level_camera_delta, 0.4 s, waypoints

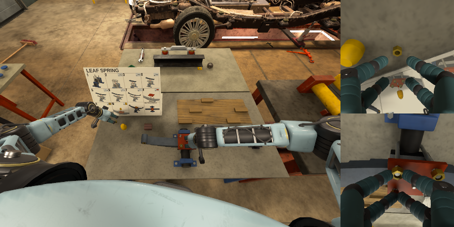R 115 612 226, -3 96 29, -99 0 -10, 11, tips 18 -13 130, 19 14 130, -19 6 128, -19 -6 127. L -375 723 430, 18 93 31, -87 0 49, 25, tips 18 21 131, 19 -21 131, -19 -20 131, -19 21 131. Base. Head 12 57. Camera 775, 0 84 54, 100 0 0

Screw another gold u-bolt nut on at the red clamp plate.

R513502495501608500489t499508497i504487495m500495498r500504498 L500500500500500500499t500500500i500500500m500500500r500500500 B500500500 E499500
